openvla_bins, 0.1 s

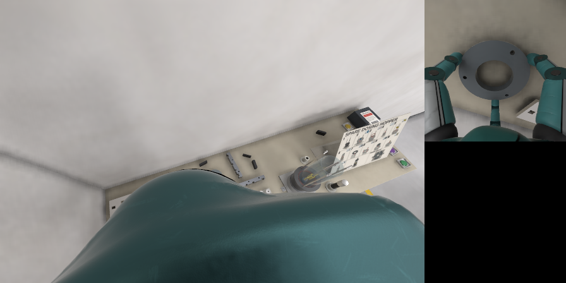R -180 294 884, 0 47 88, -94 29 -15, 126, tips 0 -72 153, 60 35 153, -63 36 153. Base. Head -20 62. Camera 1700, 0 -47 -88

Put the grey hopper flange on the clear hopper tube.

136 116 122 124 131 133 192 128 128 128 128 128 128 128 128 128 128 128 128 128 128
